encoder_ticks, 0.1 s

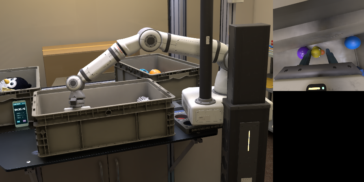R joints -98 69 54 23 59 -101, -113 702 61, -34 -4 -94, -11 99 0, 51. Torso joints 561. Base. Camera -1403 472 626, 96 -2 -28, -3 -100 -5
935,2829,2667,2314,2715,897,51,561,0,0,2048

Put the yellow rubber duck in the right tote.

936,2828,2668,2314,2715,896,49,561,0,0,2048
